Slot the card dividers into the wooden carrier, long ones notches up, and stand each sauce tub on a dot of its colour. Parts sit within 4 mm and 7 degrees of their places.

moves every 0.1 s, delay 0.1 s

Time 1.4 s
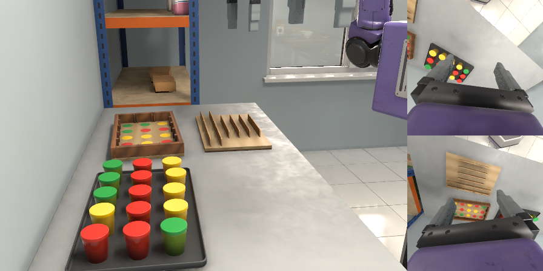C520 R529522544500600500550500413094e605468510 L548509421500600500549500413094e624490421

hold
hold
hold
hold
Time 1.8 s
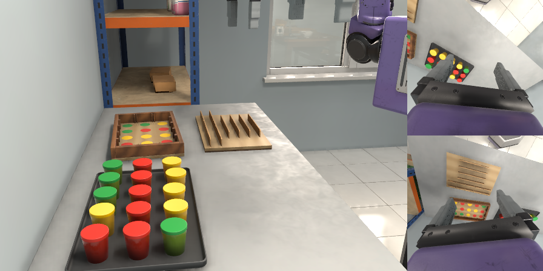C520 R529521544500600500550500413094e605466509 L547508421500600500549500413094e624487420

hold
Re504495509
Re507492516
R502504495e510492515
R506511488
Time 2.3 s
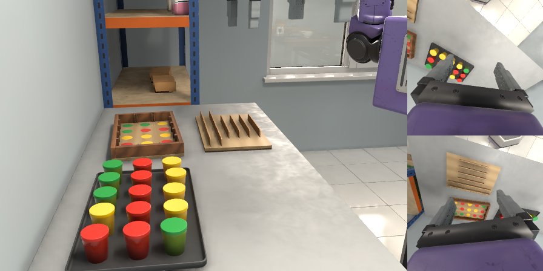C520 R529521544500600500549500413094e606465511 L547508421500600500549500413094e625487420

R510521476
R514530464e520501490
R514532461e521500494
R511523471e516499499
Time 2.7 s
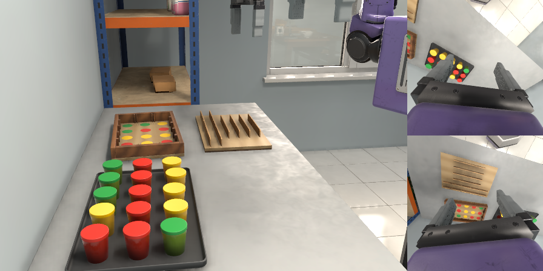C520 R531526539500600500549500413094e610464511 L547508421500600500549500413094e625487420

hold
hold
hold
hold
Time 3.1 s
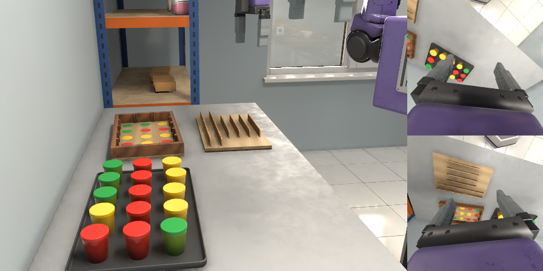C520 R534531531500600500550500413094e614464510 L548508421500600500549500413094e624487420

R500500499
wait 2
B500500498
B501500494
B502500487
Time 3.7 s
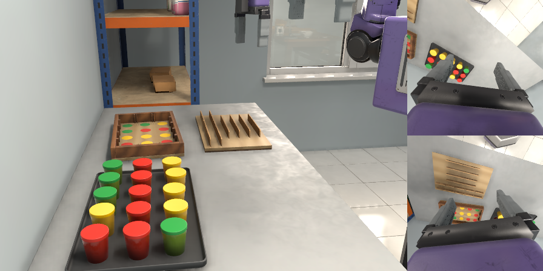C520 R534532531500600500549500413094e614464511 L547508421500600500549500413094e624487420

B502500479
R500500501 B503500471
R500500502 L500500502 B504500464
R501500502 B505500457
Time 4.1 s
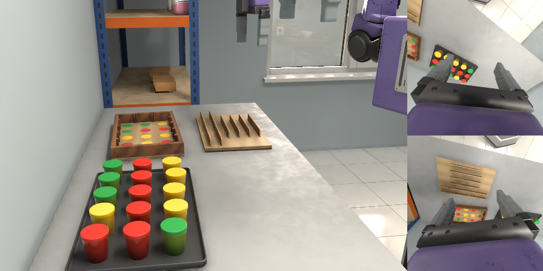C520 R535532538500600500545500411094e614464513 L543508427500600500545500411094e620487422

B505500451
B506500446
B507500440
R500500501 L500500501 B507500434
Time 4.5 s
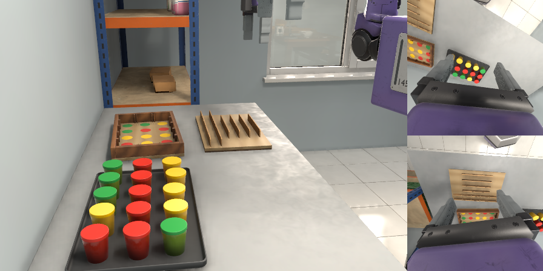C520 R541532554500600500532500405094e616464519 L533508443500600500532500405094e609487428

R500500501 B508499429
B508499426
B509499422
B509499419
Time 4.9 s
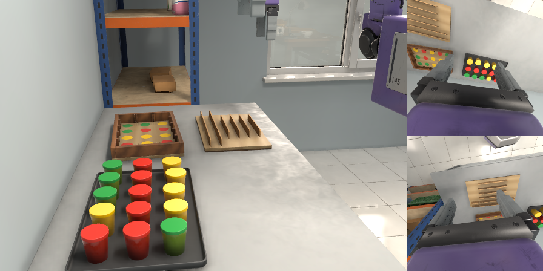C520 R553532577500600500513500401094e619464527 L523508470500600500513500401094e594487440

B510499416
L500499501 B510499414
R501500501 B510499412
B510499411
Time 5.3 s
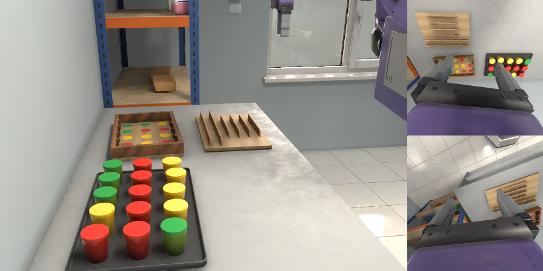C520 R573532600500600500489500401094e625464536 L519508503500600500489500401094e580487457

B510499411
B509499412
B509499413
B509499414
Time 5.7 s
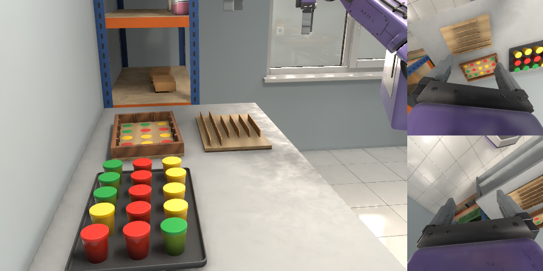C520 R600532619500600500464500407094e634464543 L522508539500600500464500407094e570488479

B510499416
B509499420
B509499423
B508499427
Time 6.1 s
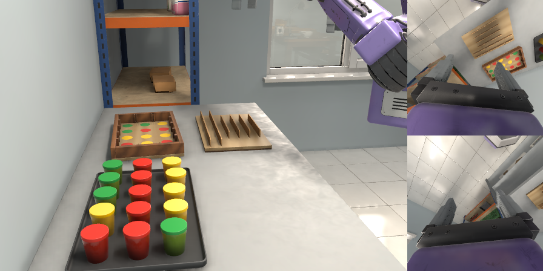C520 R625532629500600500445500417094e644464548 L533508567500600500445500417094e566488501

R500499499 B508499431
L500500499 B507499437
R499500499 B506499442
B505499448
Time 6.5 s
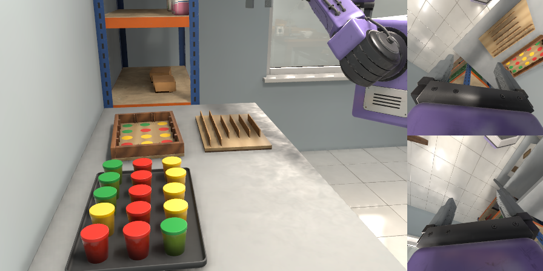C520 R654532633500600500427500431094e652464550 L550508594500600500427500431094e567488519

R499500499 B505499453
B505499460
L499500499 B504499467
B503499474
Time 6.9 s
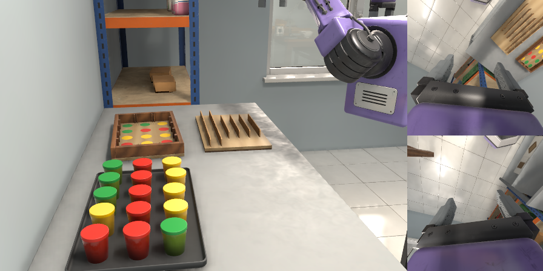C520 R672532632500600500418500442094e658464550 L563508608500600500418500442094e570487531

B502499481
R499499499 B501499488
L499499499
R498499500
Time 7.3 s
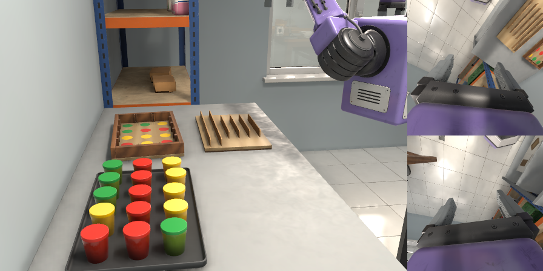C520 R679532631500600500415500447094e661464550 L569508613500600500415500447094e571487536

hold
R499500500
hold
hold
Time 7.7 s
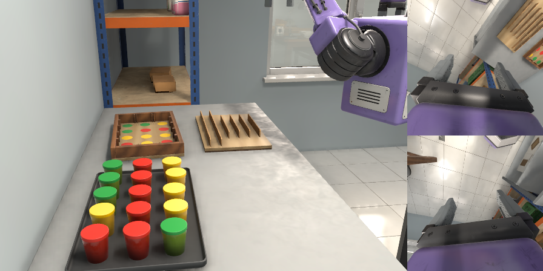C520 R678532631500600500415500447094e661464550 L569508613500600500415500447094e571487536

B500500500
L500502500500501500500
L501506500499503500500
L501513499497507500500
L501522498495510500500e500498498
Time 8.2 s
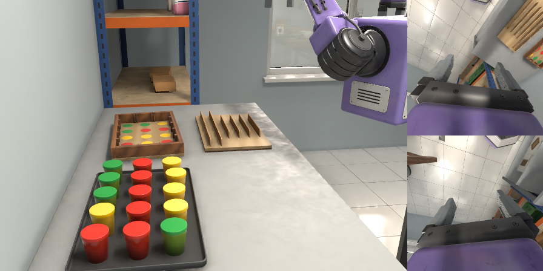C520 R679532631500600500415500447094e661464550 L569509613500600500415500448094e571487536

L499531497494514500500e501496497
L496540495492517499500e501494495
L490548491491518498500e499493494
L481555487491519496500e498492493
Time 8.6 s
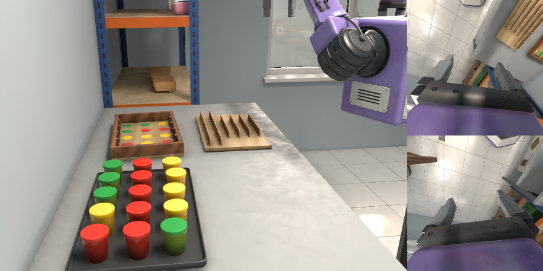C520 R679532631500600500415500447094e661464550 L569519612499600493408497462094e571486535

L471562481491518494500e498491492
L460565474493517493500e498490490
L449566466495515492500e498489489
L439563458497512491500e498488488
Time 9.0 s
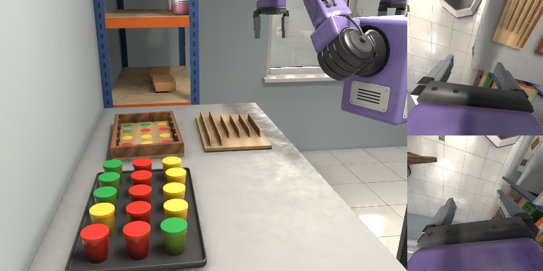C520 R679532631500600500415500447094e661464550 L560538607503599483402500481094e570483533

L431559450500510492500e499488488
L425552442503507493500e499487487
L422546435506505496500e500487486
L422537429508502499500e501487486
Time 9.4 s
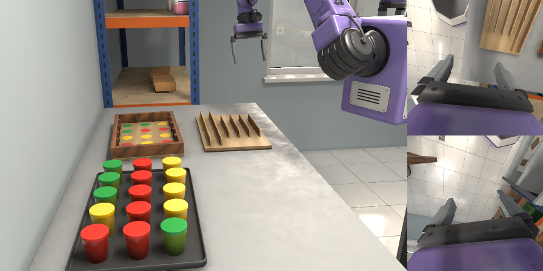C520 R679532631500600500415500447094e661464550 L539556592510598482401509491094e569480530

L425530425509501502500e502488486
L431522423510500504500e502489487
L439516425509499506500e503490488
L448511429508499507500e503491489
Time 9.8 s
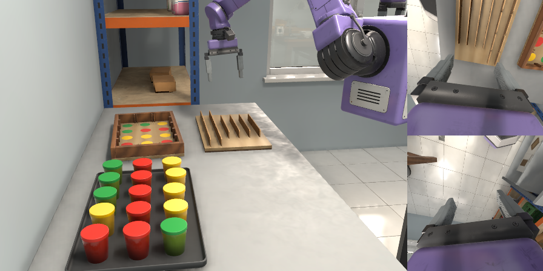C520 R678532631500600500415500447094e661464550 L519565572510599490401510492094e569476525

L458508437506499508500e503492491
L468505447504499507500e503494493
L478503460503499506500e503496495
L487501474
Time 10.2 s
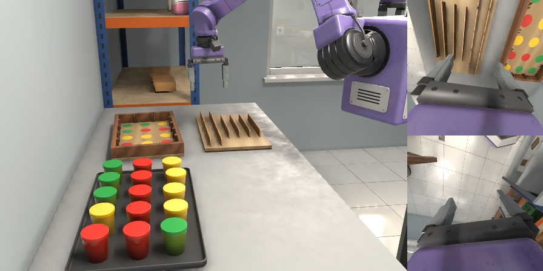C520 R678532631500600500415500447094e661464550 L504568552504600499400503491094e569473522

L493501486
hold
hold
hold
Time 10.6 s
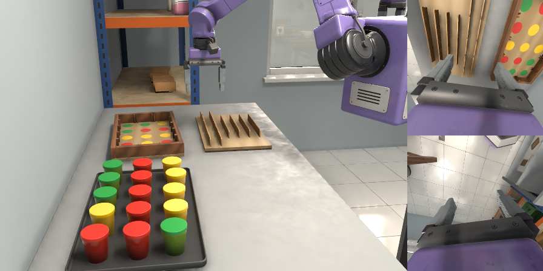C520 R679532631500600500415500447094e661464550 L501569545500600500400500491094e570473521

hold
L500511500499500501469
L500523500499500501460
L501535500499500500460
L500538501500500500466
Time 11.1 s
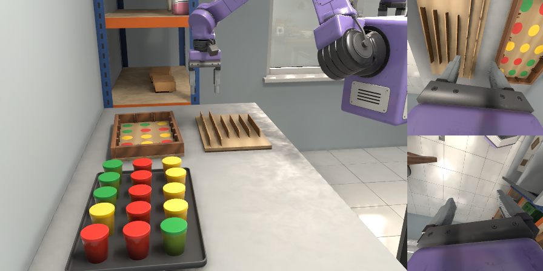C520 R679532631500600500415500447094e661464550 L501570545500600500400500491064e569474522

L500533500
L500525500
hold
L501507500
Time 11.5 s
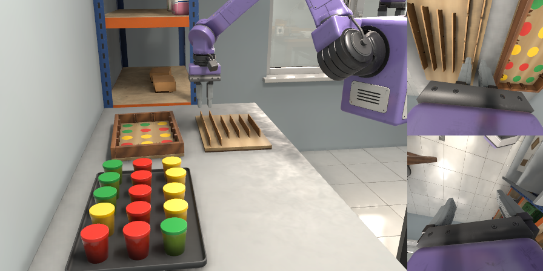C520 R678532631500600500415500447094e661464550 L501582545500600499400500491020e565477524

hold
hold
hold
L500509500e498505506
